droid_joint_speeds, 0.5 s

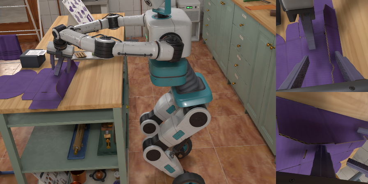R joints 81 29 -80 67 -78 54 -150, 657 -49 18, 31 61 -73, -13 79 60, 0. L joints 101 16 -96 63 -73 68 -52, 616 5 71, 20 -36 -91, -96 9 -25, 71. Torso joints 212. Base. Camera 254 1517 762, -3 -87 -50, -100 6 -4

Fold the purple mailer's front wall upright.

[0.01, 0.00, 0.02, -0.01, 0.02, 0.01, -0.01, 1.00, -0.12, -0.21, 0.03, -0.46, 0.03, 0.04, -0.26, 0.45, 0.000, 0.000, 0.000, 0.000]
